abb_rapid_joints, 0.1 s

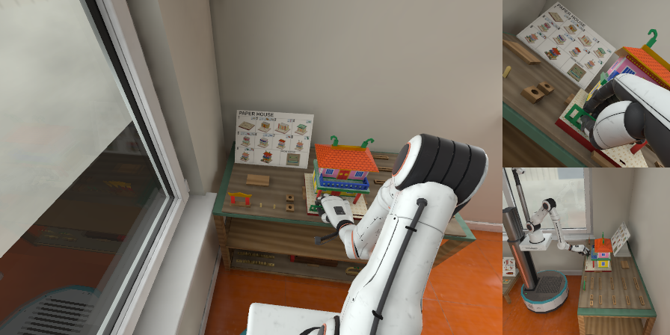R joints 24 42 132 -14 -70 22, 606 -88 792, 45 6 -89, 88 13 45, 0, tips 27 80 166, 30 99 180, 5 96 178, -14 57 94, -30 55 85. Torso joints 545. Base. Camera 23 165 1615, 71 8 -70, 11 -99 0
MoveAbsJ [24.0,42.3,132.2,-14.3,-69.6,22.2], vmax, fine, tool0;
g_MoveTo 0.0;
Set_thumb [26.6,79.9,165.7];
Set_index [30.3,99.2,179.5];
Set_middle [5.3,96.3,177.8];
Set_ring [-14.0,57.0,94.1];
Set_little [-30.4,55.4,85.0];
Set_torso [544.7];
Set_base [0.0,0.0,0.0];

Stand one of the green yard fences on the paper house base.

MoveAbsJ [24.0,42.2,132.2,-14.3,-69.5,22.2], vmax, fine, tool0;
Set_thumb [27.3,87.7,161.2];
Set_index [30.0,92.6,178.4];
Set_middle [5.4,92.9,176.7];
Set_little [-30.1,55.4,85.1];
Set_base [-0.1,0.2,0.0];
